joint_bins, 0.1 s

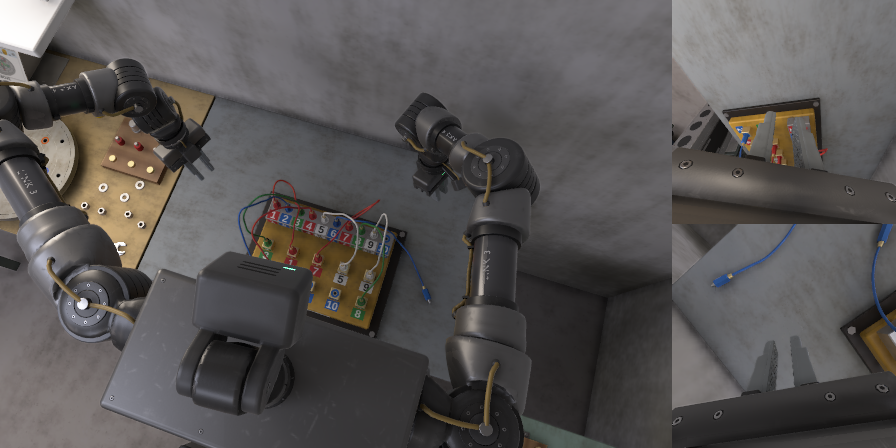R joints 85 -1 -126 59 -74 12 86, 559 -163 116, -12 -27 -95, -91 41 0, 17. L joints 100 61 -125 109 -57 13 21, 414 380 197, -13 -28 -95, 91 -42 0, 21. Torso joints 895. Base. Camera 83 -101 1238, 27 13 -95, 31 -95 -4

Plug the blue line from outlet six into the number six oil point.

125 126 125 118 121 134 131 40 128 128 128 128 128 128 128 49 128 128 128 128
